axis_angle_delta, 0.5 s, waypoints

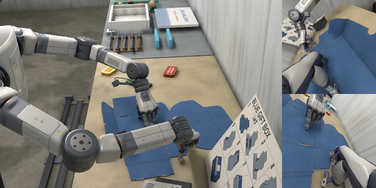R 682 -179 7, 5 9 -100, 43 90 10, 30, tips 16 16 107, 16 78 108, 6 44 74, -10 40 66, -21 39 59. L 569 25 11, 1 0 -100, -17 98 0, 74, tips 15 13 123, 15 -107 123, 6 -44 74, -10 -40 66, -21 -39 60. Base. Camera 419 -1236 843, 10 87 -48, 99 -13 -4

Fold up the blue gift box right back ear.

right position: 0.2 1.5 -1.5; rotation: 0.02 0.99 -0.12 0.2; gripper: 3.0; thumb: 0.0 0.0 0.0; index: 0.0 0.0 0.0; middle: 0.1 0.0 0.0; ring: 0.0 0.0 0.0; little: 0.0 0.0 0.0
left position: -0.1 0.1 -2.3; rotation: -0.20 0.90 0.37 1.0; gripper: 5.9; thumb: 0.4 -1.5 0.4; index: -0.1 -0.3 -0.2; middle: 0.0 0.1 0.1; ring: 0.0 0.0 0.0; little: 0.0 0.0 0.0
base: 0.0 0.0 0.0
